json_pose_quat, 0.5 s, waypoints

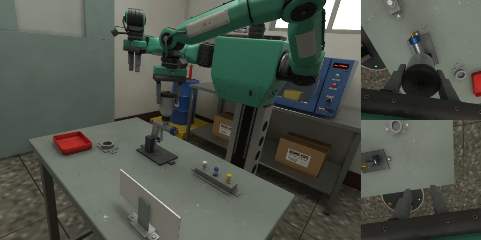R 492 -340 312, 0 0 -100, 0 -100 0, 36. L 544 -61 240, -1 -1 -100, 85 -52 0, 58. Base. Camera 1076 467 436, -72 -61 -34, -67 73 10
{"right": {"position": [0.492, -0.340, 0.312], "rotation": [0.002, -1.000, 0.000, -0.002], "gripper": 0.036}, "left": {"position": [0.544, -0.061, 0.240], "rotation": [0.001, 0.873, 0.488, -0.004], "gripper": 0.058}, "base": [0.000, 0.000, 0.000]}

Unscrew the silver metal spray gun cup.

{"right": {"position": [0.493, -0.340, 0.312]}, "left": {"position": [0.544, -0.062, 0.241], "rotation": [0.000, 0.946, 0.323, -0.004], "gripper": 0.069}}
